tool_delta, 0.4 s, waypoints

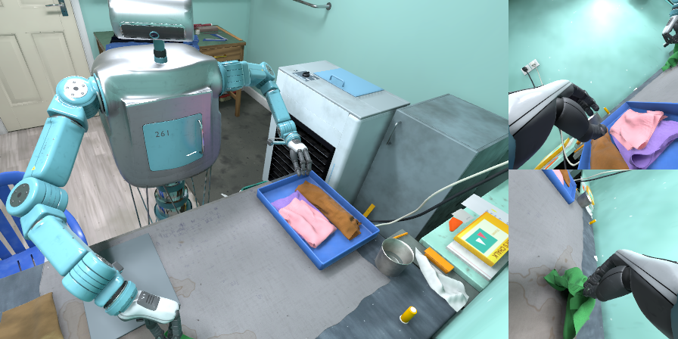R -122 693 244, 18 93 -33, 98 -17 6, 0, tips 15 39 125, 21 48 125, 2 47 126. L 245 691 840, 19 68 -71, -24 73 64, 30, tips 15 -24 124, 21 -69 125, 4 -69 125. Base. Camera 814, 6 64 77, 100 -9 0

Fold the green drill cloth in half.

R495524434488500507500t504527488i498484493m503491495 L515489490501507507505t500502500i500498500m500498500
